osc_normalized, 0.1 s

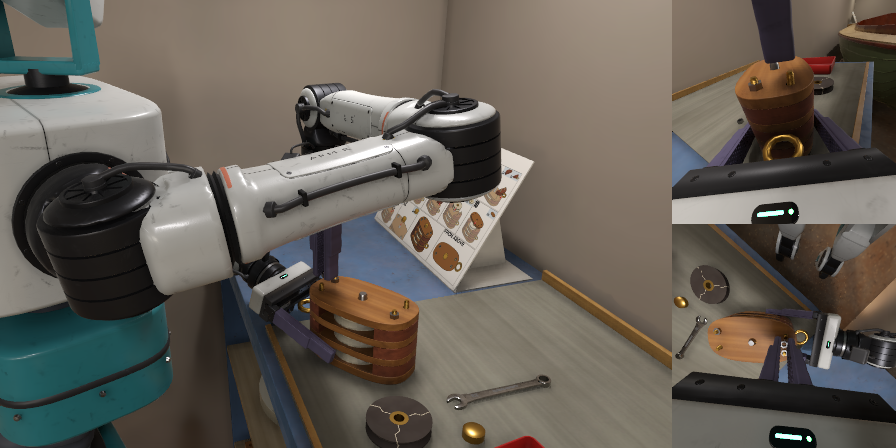R 417 -27 153, 1 0 -100, -20 98 0, 12. L 438 -59 34, 25 -92 -31, -97 -26 0, 98. Base. Camera -59 -652 552, 58 72 -38, 79 -62 1

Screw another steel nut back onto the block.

[0.000, -0.005, -0.003, 0.000, 0.000, 0.000, 1.00, 0.000, 0.000, 0.000, 0.000, 0.000, 0.000, -0.38, 0.000, 0.000, 0.000]
